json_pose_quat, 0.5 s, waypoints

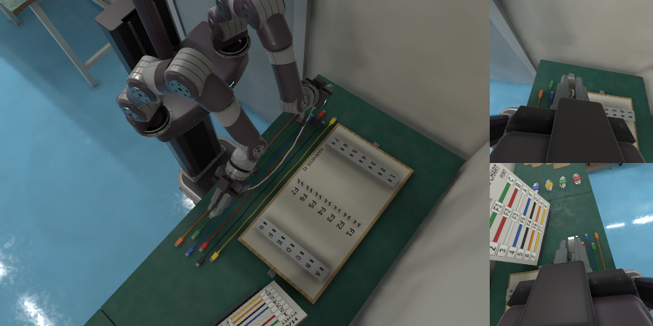R 401 -271 287, -1 -80 -61, -100 0 1, 15. L 405 262 287, 0 80 -60, 100 0 -1, 15. Base. Camera 763 -401 1305, -35 26 -90, 75 65 -10
{"right": {"position": [0.401, -0.271, 0.287], "rotation": [0.316, 0.633, -0.634, 0.312], "gripper": 0.015}, "left": {"position": [0.405, 0.262, 0.287], "rotation": [0.320, -0.635, -0.629, -0.314], "gripper": 0.015}, "base": [0.000, 0.000, 0.000]}

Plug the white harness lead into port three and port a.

{"right": {"position": [0.493, -0.262, 0.306], "rotation": [0.319, 0.632, -0.633, 0.313], "gripper": 0.000}, "left": {"position": [0.499, 0.251, 0.306], "rotation": [0.321, -0.635, -0.627, -0.317], "gripper": 0.000}, "base": [0.002, 0.000, 0.000]}
